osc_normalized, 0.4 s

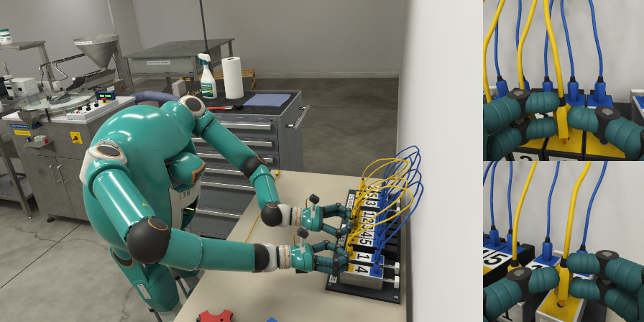R 674 -139 88, 92 38 -6, 38 -92 12, 5, tips 0 -12 129, 12 10 131, -12 11 131. L 669 13 85, 98 20 -9, 19 -98 -12, 6, tips 0 11 129, 12 -11 131, -12 -12 131. Base. Camera 763 -923 737, -38 82 -43, 92 37 -10

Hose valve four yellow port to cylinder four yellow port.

[0.011, 0.004, -0.029, 0.006, -0.016, 0.012, 1.00, 0.000, 0.000, 0.000, 0.000, 0.000, 0.000, 0.000, 0.000, 0.000, 0.029, 0.002, -0.006, 0.000, 0.000, 0.000, 1.00, 0.000, 0.000, 0.000, 0.000, 0.000, 0.000, 0.000, 0.000, 0.000, 0.000, 0.000, 0.000]
